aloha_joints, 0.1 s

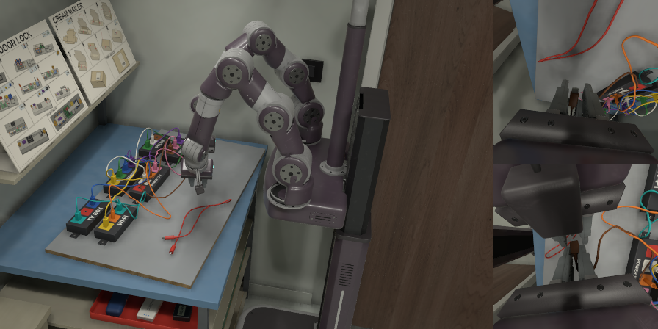R joints -28 25 9 113 33 32 79, 367 48 146, -6 29 -95, 98 20 0, 15. L joints 2 22 11 132 74 33 -151, 361 81 132, 9 -52 -85, 98 17 0, 29. Torso joints 749. Base. Camera -17 1504 1074, 13 -85 -51, -98 -19 6
[0.030, 0.385, 0.193, 2.298, 1.294, 0.579, -2.643, 0.31, -0.491, 0.440, 0.159, 1.966, 0.568, 0.563, 1.381, 0.16, 0.749, 0.000, 0.000, 0.000]

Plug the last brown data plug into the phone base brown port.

[0.036, 0.383, 0.188, 2.300, 1.279, 0.582, -2.632, 0.31, -0.491, 0.440, 0.159, 1.966, 0.568, 0.563, 1.381, 0.11, 0.749, 0.000, 0.000, 0.000]
